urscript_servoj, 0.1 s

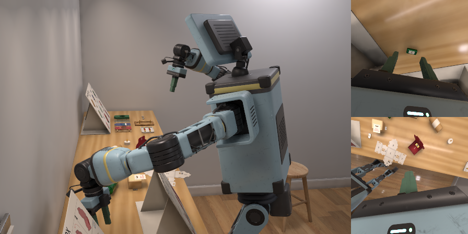R joints 104 54 -60 106 -80 105 -2, 447 -261 392, 14 21 -97, 84 -55 0, 0. L joints 86 75 -95 84 -90 82 10, 367 551 68, -24 0 -97, 2 -100 -1, 58. Torso joints 496. Base. Camera -260 1497 789, 35 -90 -28, -93 -37 3
servoj([1.8068, 0.9343, -1.0396, 1.8439, -1.3946, 1.8330, -0.0299]) # right
rq_move(255) # right
servoj([1.5063, 1.3144, -1.6662, 1.4638, -1.5689, 1.4324, 0.1708]) # left
rq_move(120) # left
set_torso([0.496])
set_base([0.000, 0.000, 0.0000])

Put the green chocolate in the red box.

servoj([1.4707, 1.3125, -1.6758, 1.4732, -1.5729, 1.3872, 0.1912]) # left
